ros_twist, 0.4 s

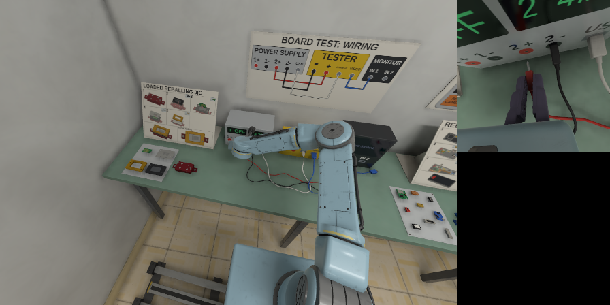R 647 240 56, 67 -2 -74, -3 -100 -1, 10. Base. Camera 16 200 747, 64 13 -76, 20 -98 0

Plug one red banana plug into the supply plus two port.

twist: {linear: {x: 0.034, y: -0.003, z: -0.003}, angular: {x: 0.00, y: 0.00, z: 0.00}}
gripper: {position: 0.000}
cmd_vel: {linear: {x: 0.000, y: 0.000}, angular: {z: 0.000}}
